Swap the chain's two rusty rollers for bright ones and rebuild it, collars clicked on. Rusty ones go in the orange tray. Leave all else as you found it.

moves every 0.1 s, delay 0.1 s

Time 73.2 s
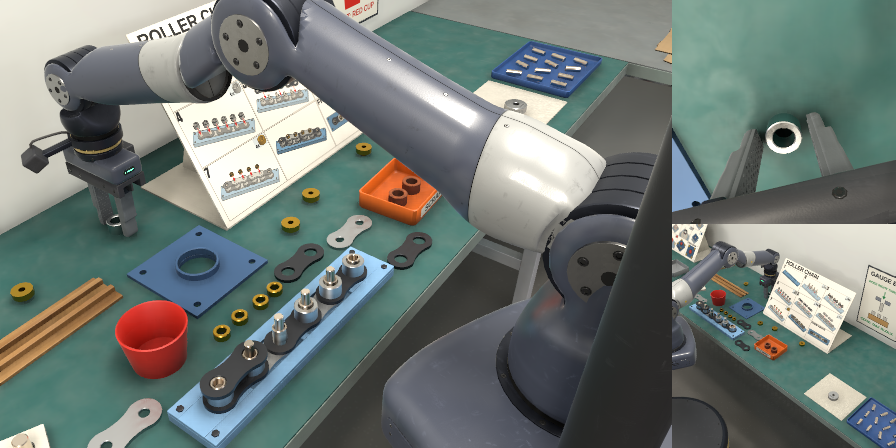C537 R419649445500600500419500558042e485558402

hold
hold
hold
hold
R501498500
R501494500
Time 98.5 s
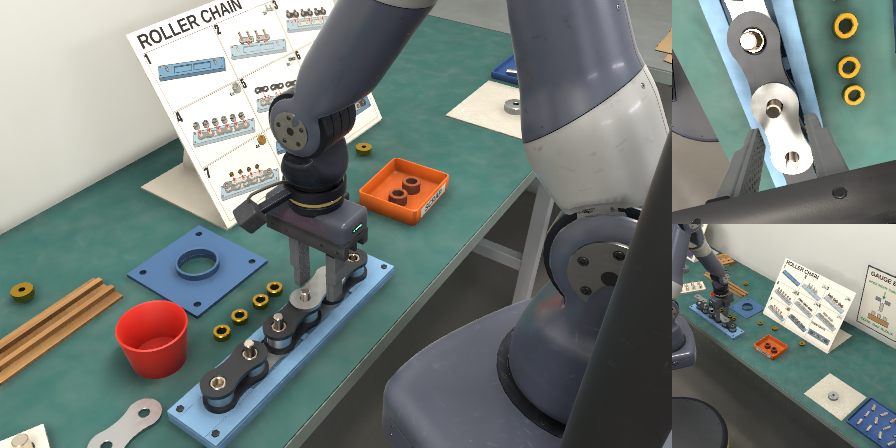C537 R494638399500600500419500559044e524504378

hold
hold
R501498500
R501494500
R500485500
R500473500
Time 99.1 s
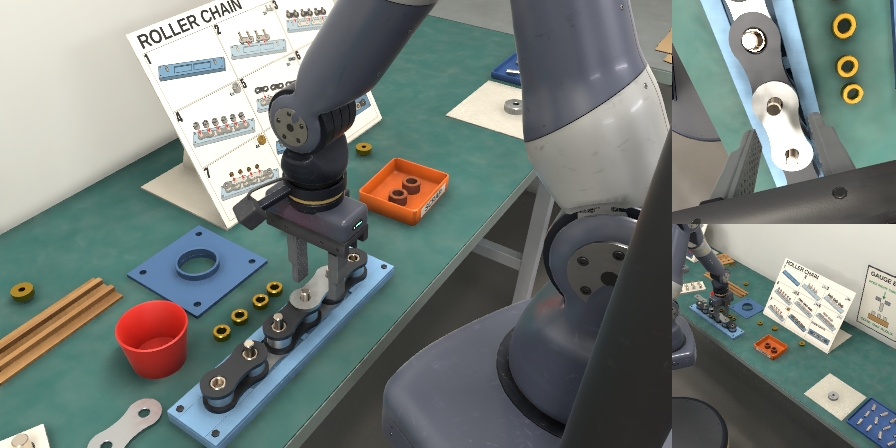C537 R493635399500600500419500559044e527502376

R491472492
R475483478
R464496468
R460504465
R459507464
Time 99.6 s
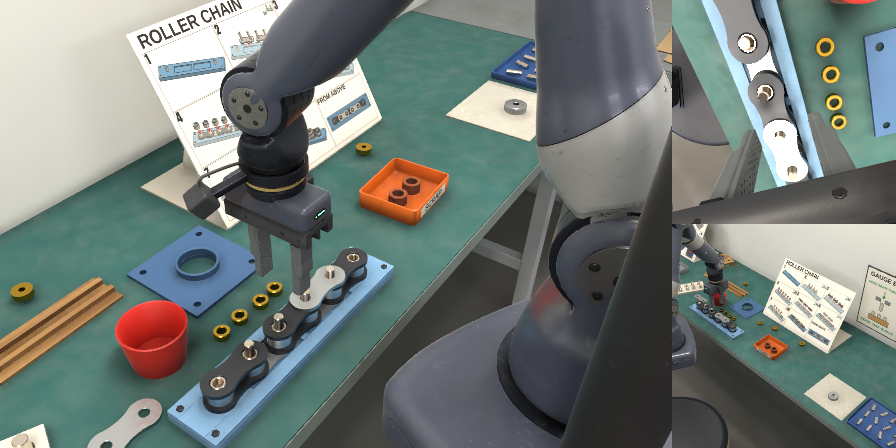C537 R479628387501600500419500559044e525501368

R459508464
R459508464
R458509464
R458509464
R458508464500501500500
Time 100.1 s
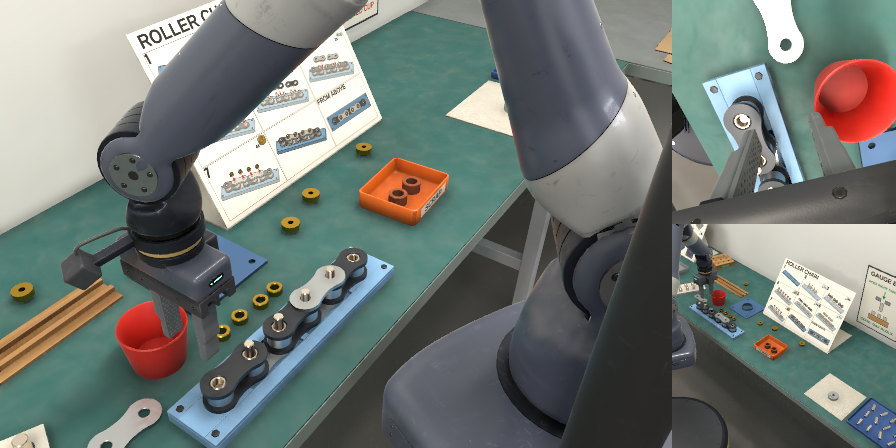C537 R455633367501600500419500559044e509509361

R464510468
R476515478
R487514488499500501500
R495507495
hold
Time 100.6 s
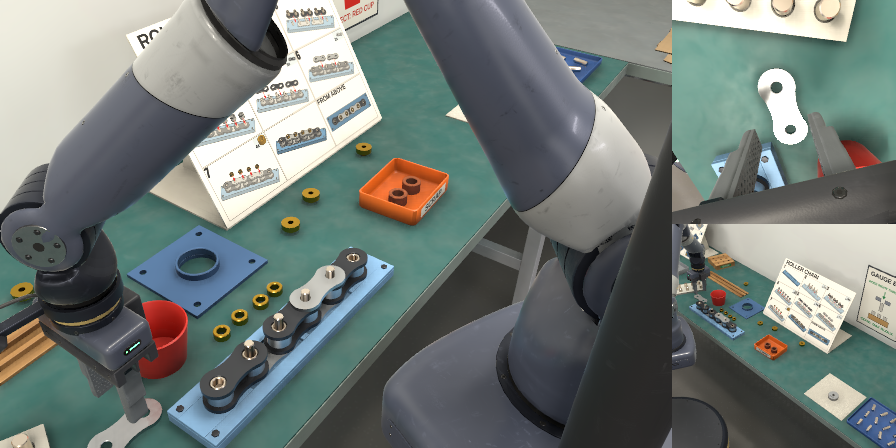C537 R443639357501600500420501559044e499517356

hold
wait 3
R501499502
hold
hold
hold
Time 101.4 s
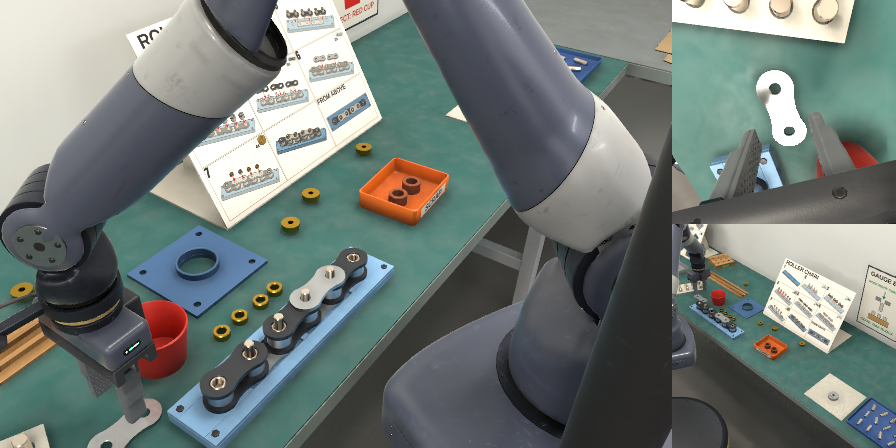C537 R443639357500600500420500559044e499517356

R501511499
R500522498
R500523498
R501518499
R501511500
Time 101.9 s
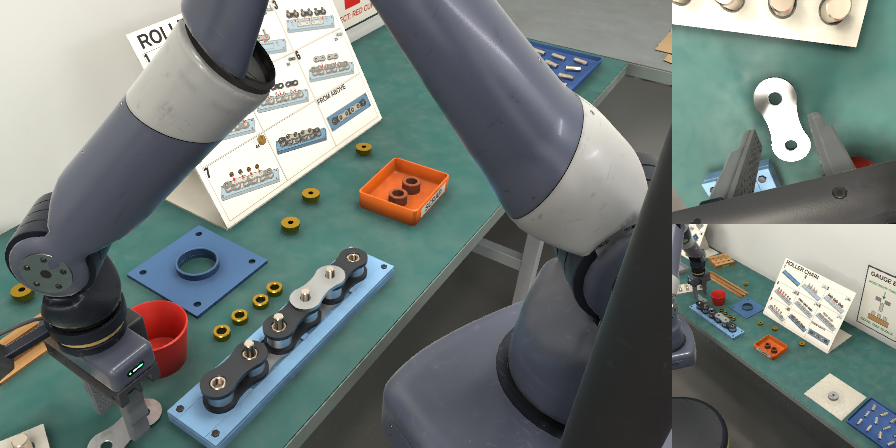C537 R443647356501600500420501559044e493522355

R501505501
hold
hold
R501499500500500500475
hold
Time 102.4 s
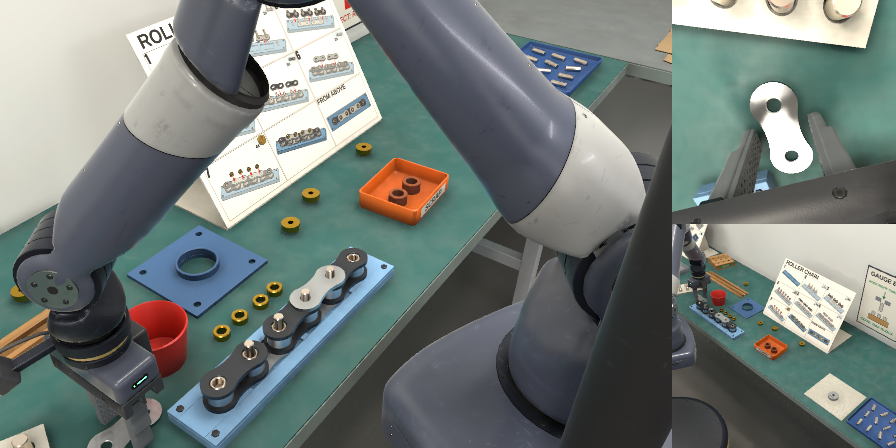C537 R443649357501600500420501559044e493522356

hold
hold
hold
hold
hold
R500495500
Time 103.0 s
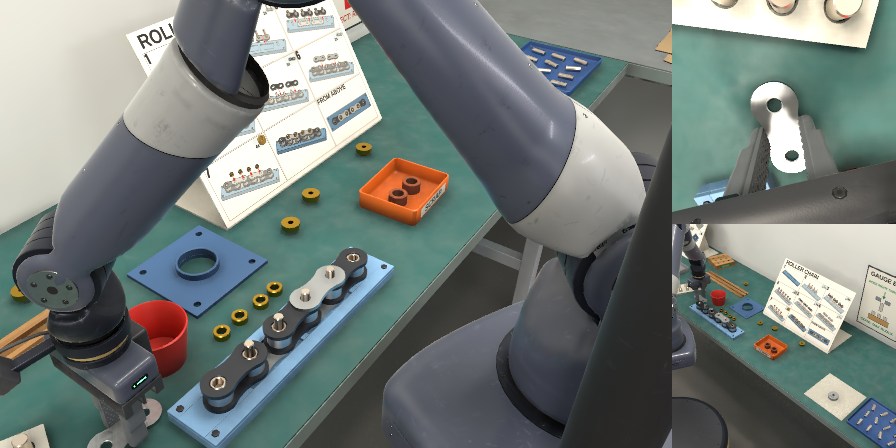C537 R443649357501600500420501559028e493522356

R501488500
R504477502
R510468506
R523468515
R536474522
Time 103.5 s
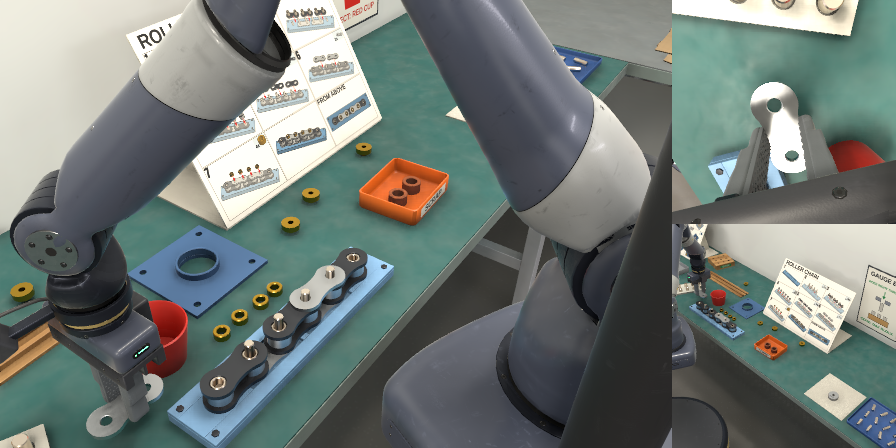C537 R448637360500600500420500559028e502514357

R543481527
R545487528
R546490529
R545492528
R536499523
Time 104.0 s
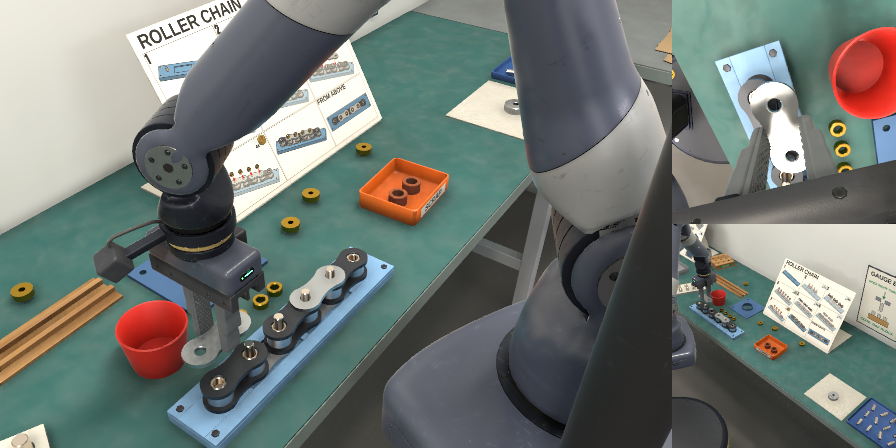C537 R472630375500600500420500559028e520503364

R526505516
R514505508
hold
hold
hold
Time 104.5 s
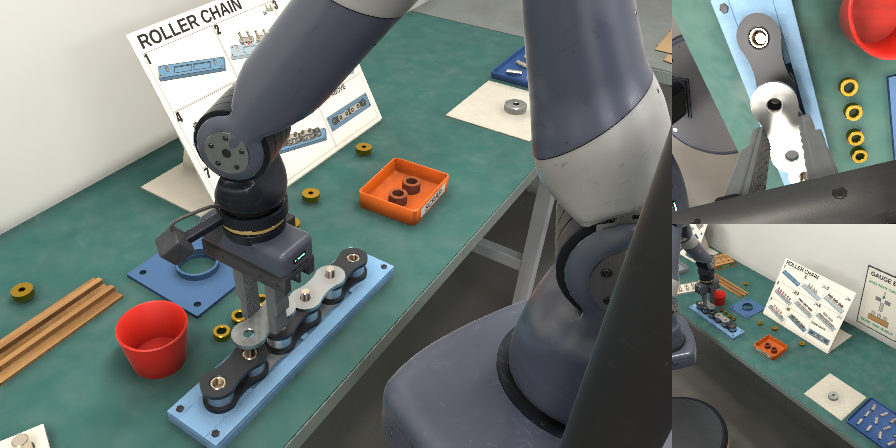C537 R479632379501600500419501559028e523502366

R500503501
R500506501
R500508500
R500509500
R501511500
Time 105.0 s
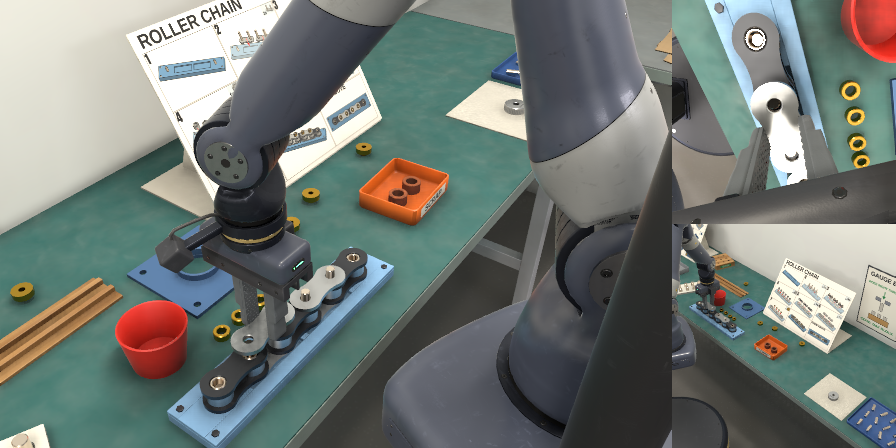C537 R479635379501600500419501559028e519504367

R501511501
R501506501
hold
hold
R501500501500500500516
hold
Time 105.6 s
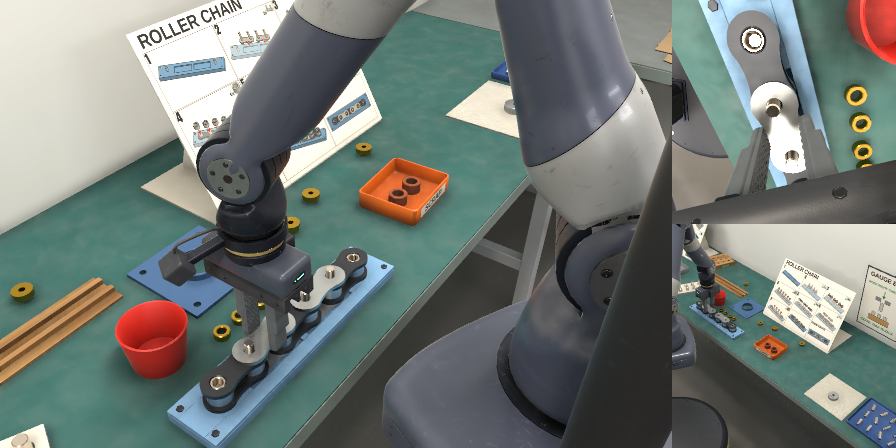C537 R479638379501600500419501559028e517505367

hold
R501500500
hold
hold
R501497500
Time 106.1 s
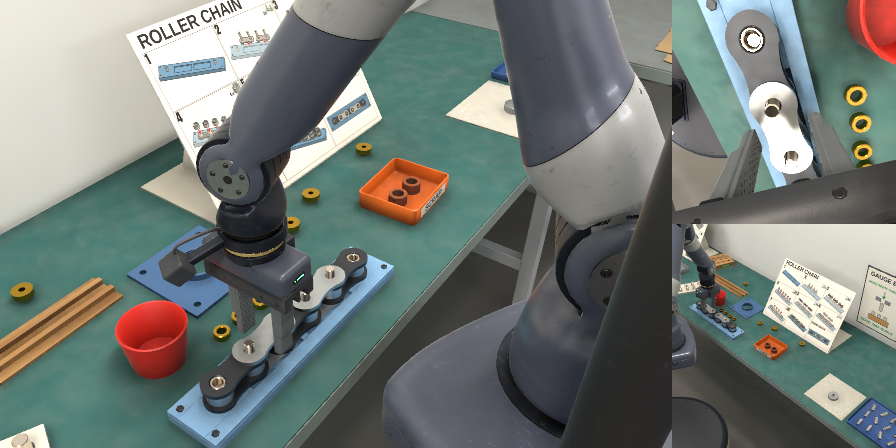C537 R479638379501600500419501559044e516505367

R501494500
R498486502500500501490
R494476505
R485480513
R472499524
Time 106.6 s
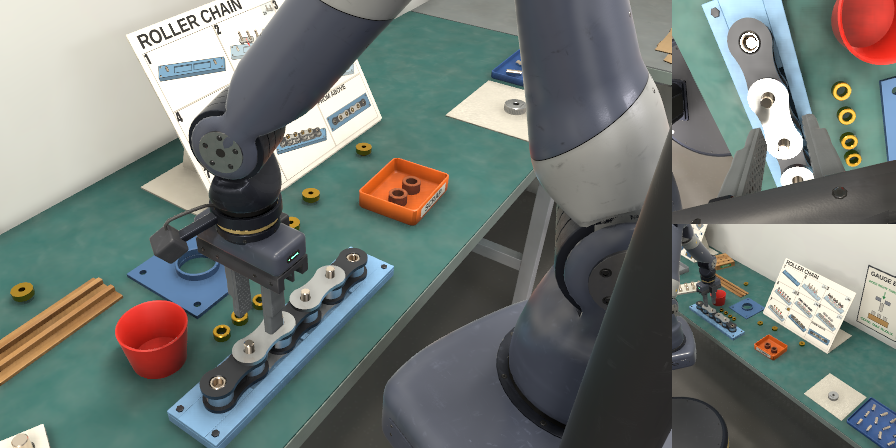C537 R475630382500600500419500559034e522503367

R468516527
R476523521
R487518511500499500500
R496508504
hold
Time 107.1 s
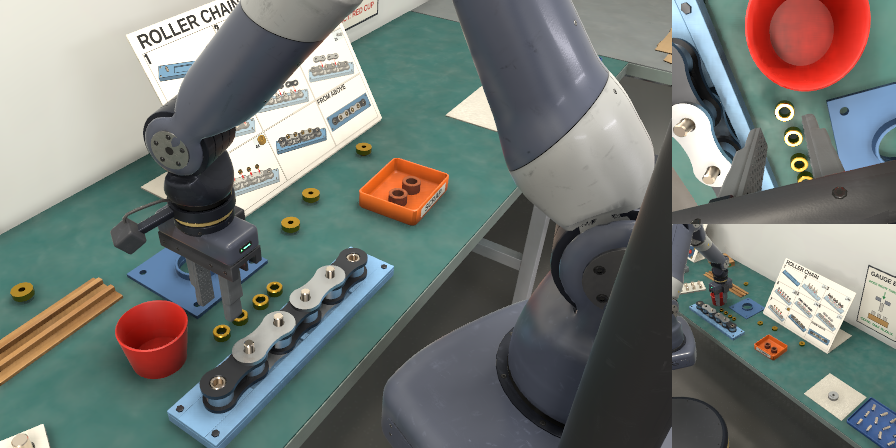C537 R464639391501600499419501559034e509511374

hold
R501499500
R501505500
R500517499
R500523498
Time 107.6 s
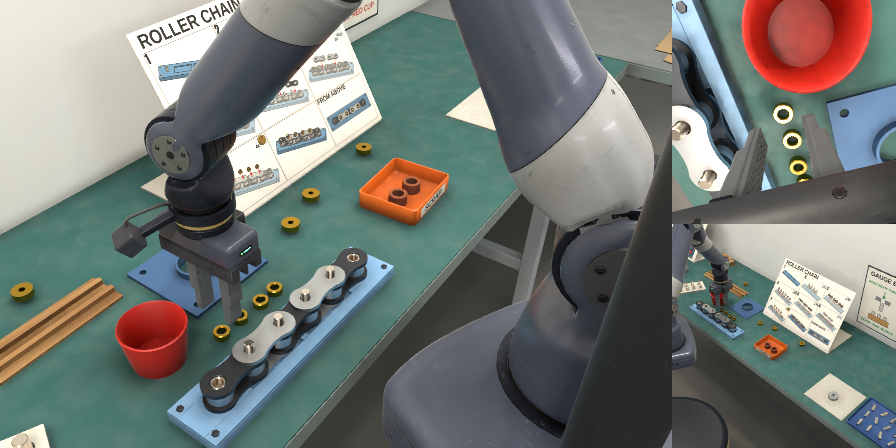C537 R464642391501600500419501559034e507513374

R501521499
R502515500
R501508500
R501503500
hold
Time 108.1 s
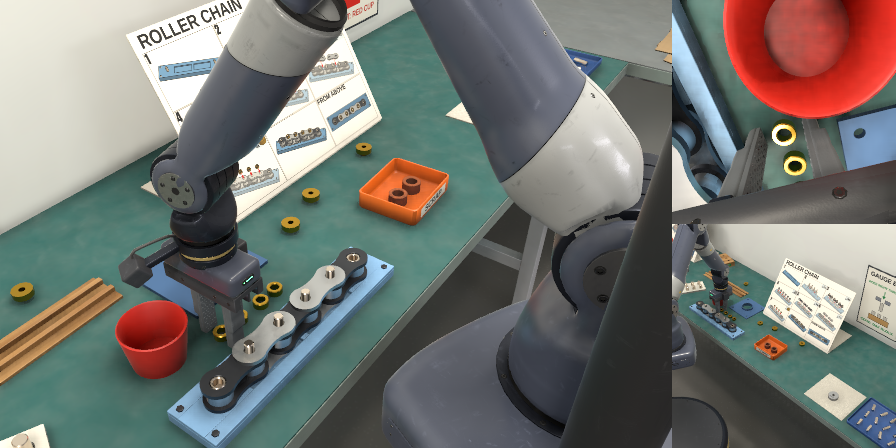C537 R464650390501600500419501559034e502517376

hold
R501499500500500500476
hold
hold
hold
hold
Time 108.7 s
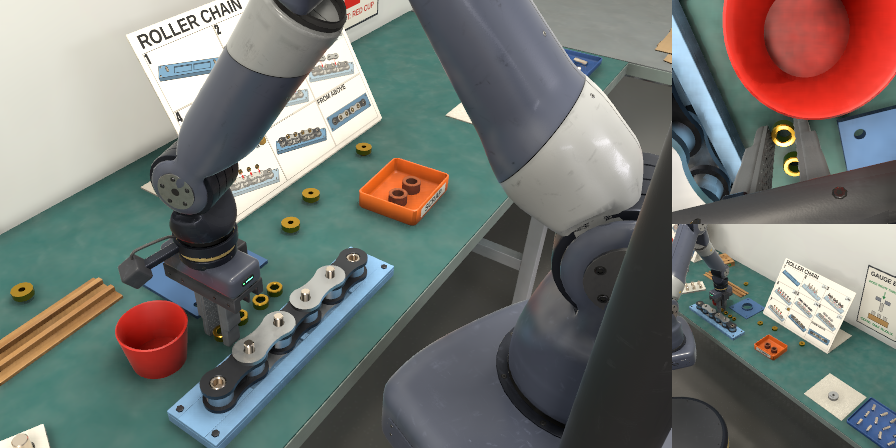C537 R464650390501600500419501559020e502517376

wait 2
R501495500
R501488500
R501479500
R503472498
R507467491
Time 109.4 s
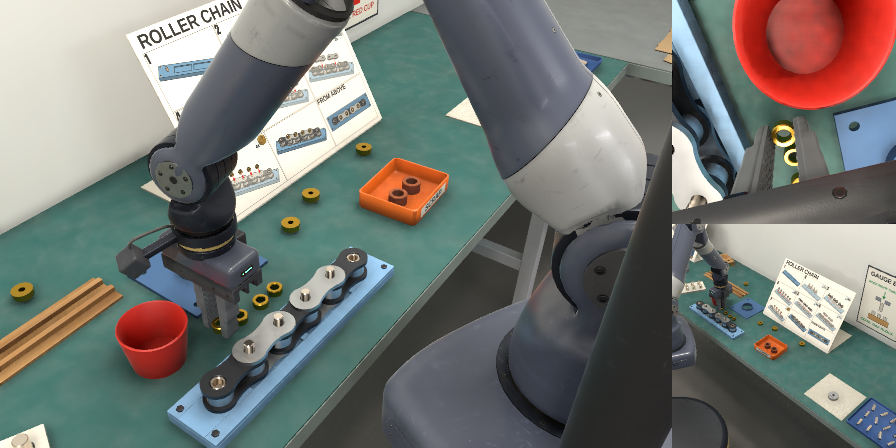C537 R464643390500600500419501559020e508512374

R513466482
R519473472
R523485467
R520497472
R514505482
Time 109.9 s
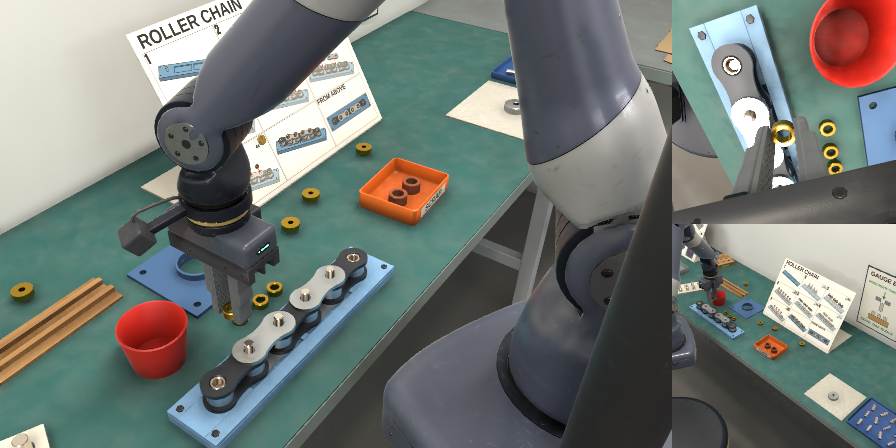C537 R473630377500600500419500559020e521503364

R507505491
hold
hold
hold
R500503501
R500506501
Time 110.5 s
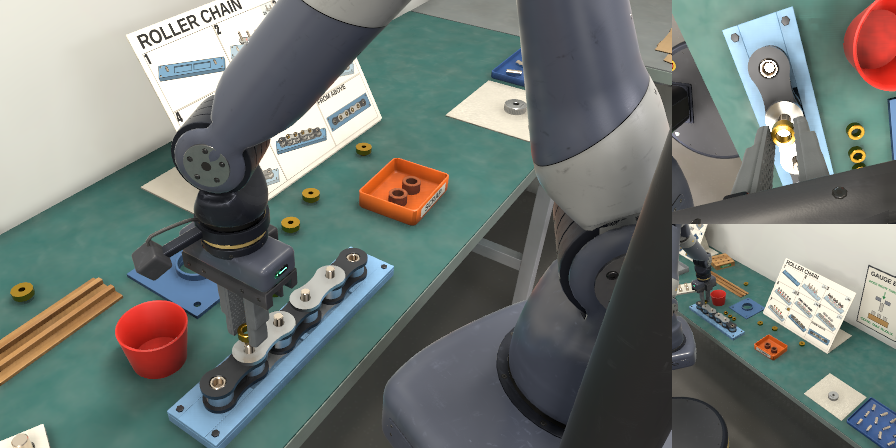C537 R475632374501600500419501559020e520503364

R501508500
R501508500
R501508500
R500508501
R500505501
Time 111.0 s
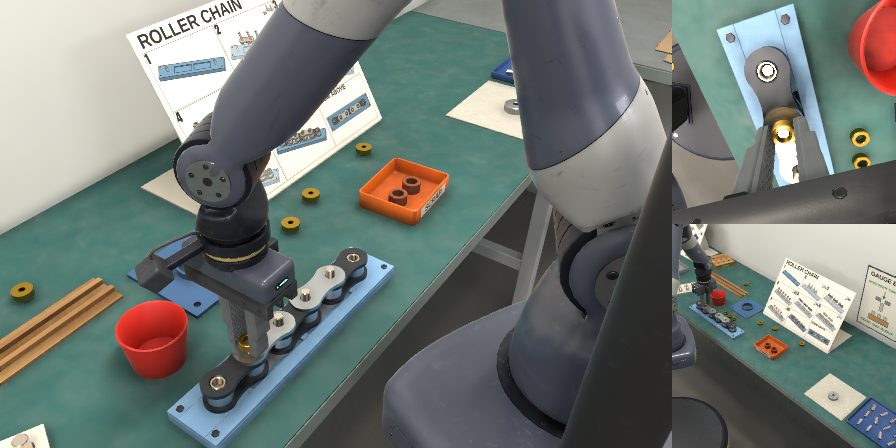C537 R475636374501600500419501559020e516505364

R500502501
R500499501
R500497501
R500496501
hold
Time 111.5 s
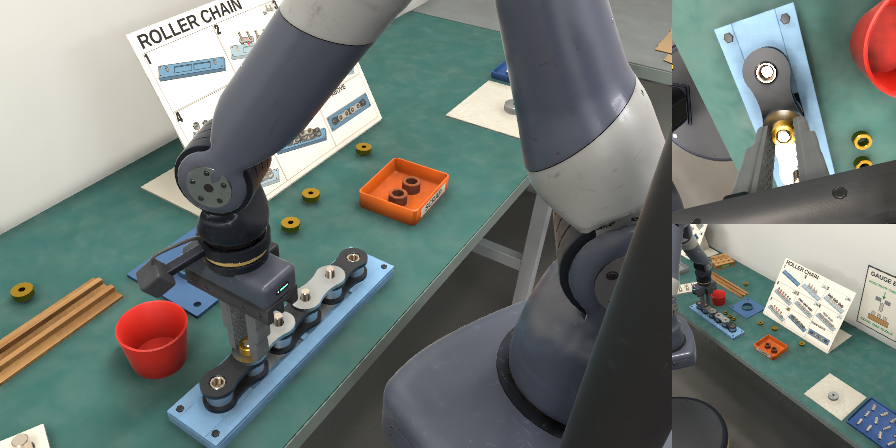C537 R475637374501600499419501559020e516505365

hold
hold
R501498500
R501499500501500500514
hold
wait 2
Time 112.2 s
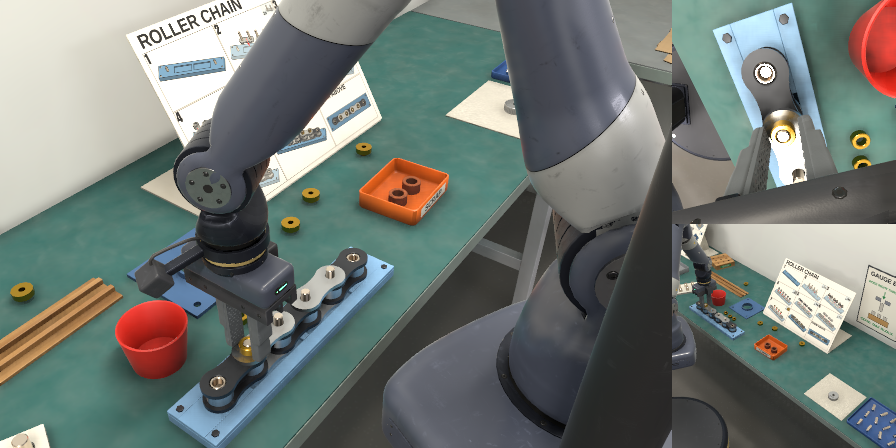C537 R475637374501600500419500559034e516505364

hold
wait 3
R501500500500500501476
hold
hold
hold
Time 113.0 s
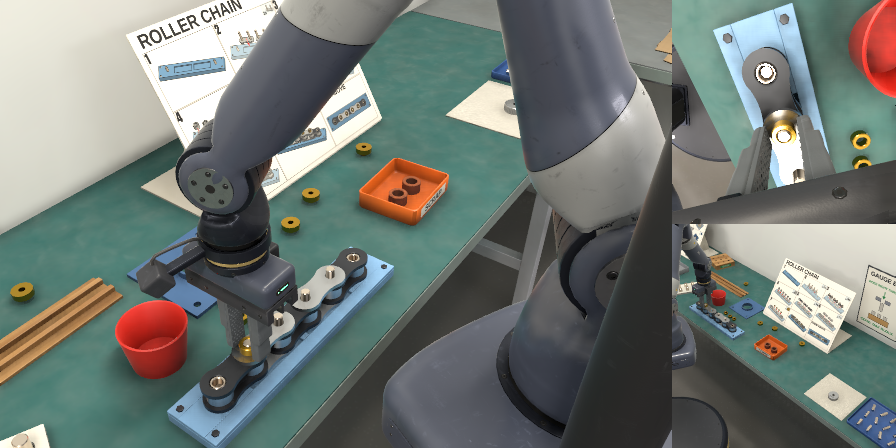C537 R475637374500600500419500559020e516505364

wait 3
R501501500
R501502500
R501503500
hold
R501501500
R501498500
hold
R501497500
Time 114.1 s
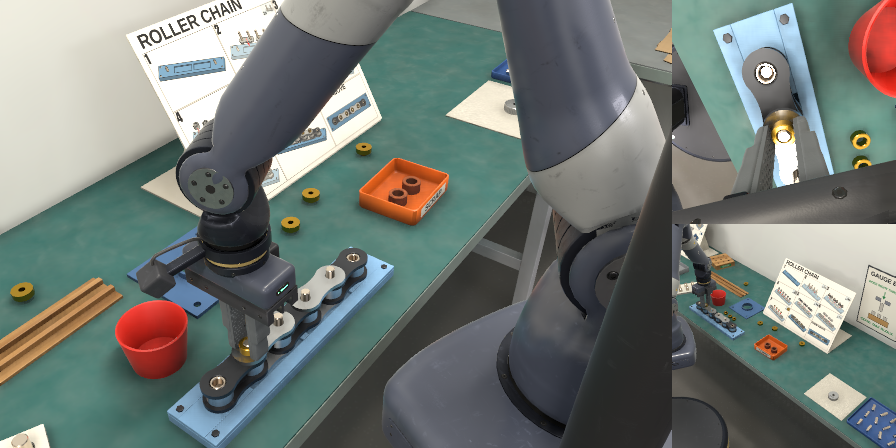C537 R475637374500600500419500559020e516505364

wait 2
R501497500500500500515
R501497500500500500514
R501498500
hold
R501499500
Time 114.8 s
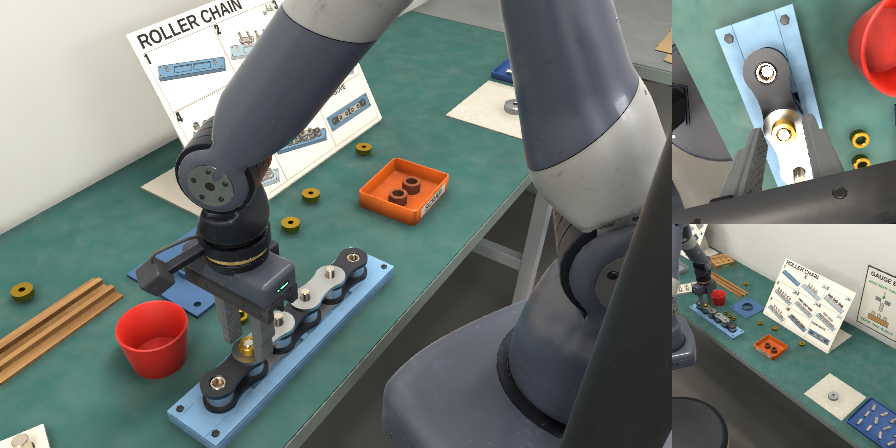C537 R475636373500600500419500559034e517505364

R501494500
R501488501
R500477502
R499471507
R495483522
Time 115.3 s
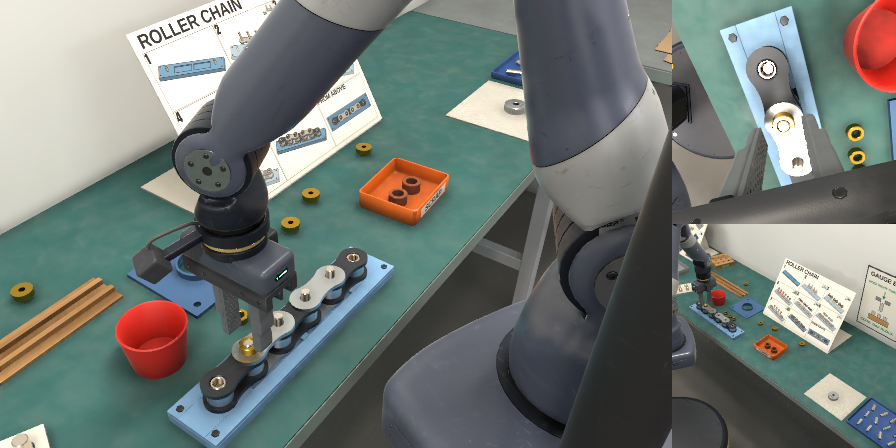C537 R474629374500600500419500559034e524501363

R491500536
R490517542
R491526540500501500500
R493527532
R495521522
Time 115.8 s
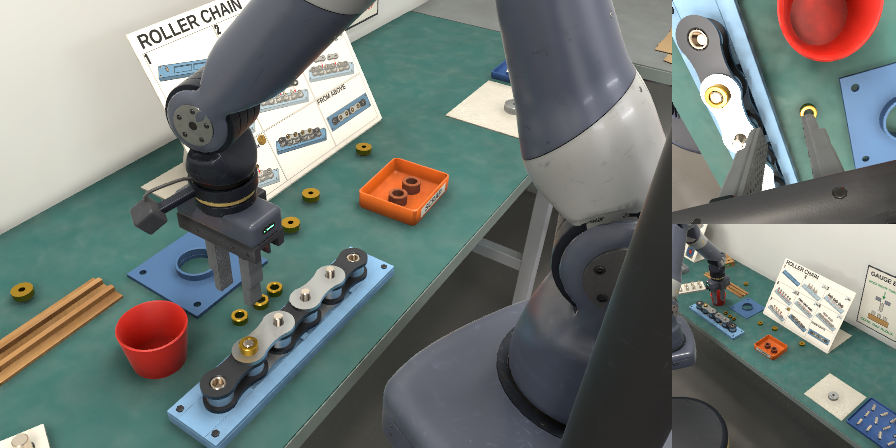C537 R470634393501600500420501559034e514508375

R498511511
R500503503
hold
hold
R501500500
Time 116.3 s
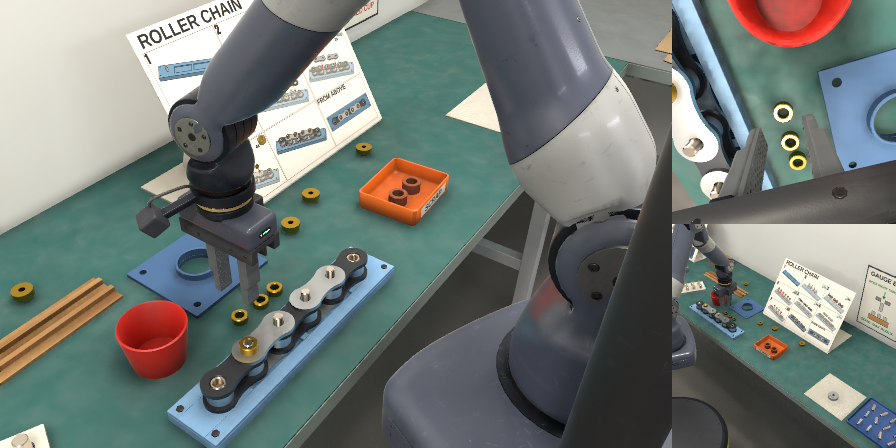C537 R469639397500600500419500559034e512510377

hold
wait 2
R501511499
R501523498
R500524498
R500519500
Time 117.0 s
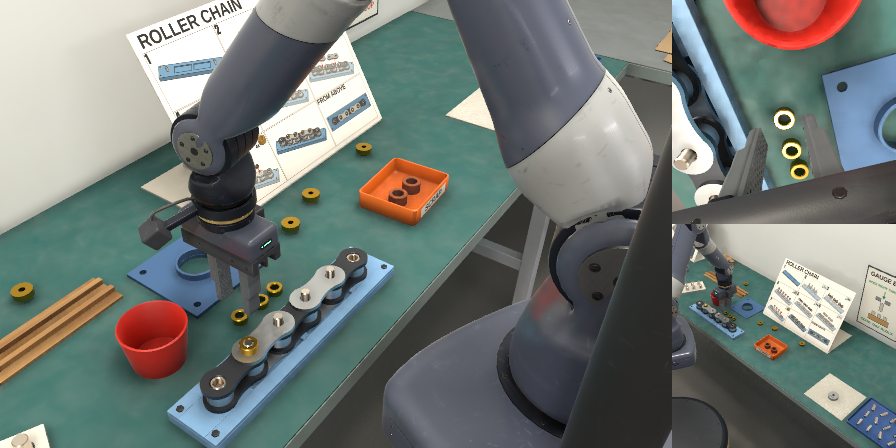C537 R469645397501600500419500559034e507514379

R501511500
R502505500
hold
hold
R501499500500500500476
